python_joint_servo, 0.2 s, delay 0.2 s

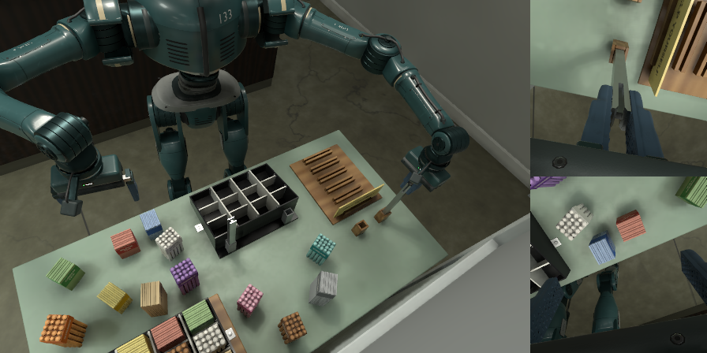R joints 97 56 -82 98 -84 102 -137, 467 -288 324, 0 0 -100, 0 -100 0, 110. L joints 88 50 -92 49 91 -86 -79, 564 480 204, 0 0 -100, -98 -22 0, 14. Torso joints 487. Base. Camera 865 -137 957, -49 26 -83, 32 94 10
right.servo_j([1.685, 0.971, -1.440, 1.709, -1.474, 1.785, -2.388])
right.gripper.move(0.110)
left.servo_j([1.527, 0.870, -1.603, 0.848, 1.593, -1.502, -1.376])
left.gripper.move(0.014)
torso.move(0.487)
base.move(0.000, 0.000, 0.000)

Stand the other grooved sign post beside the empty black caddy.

left.servo_j([1.623, 0.874, -1.573, 0.860, 1.571, -1.620, -1.369])
left.gripper.move(0.008)
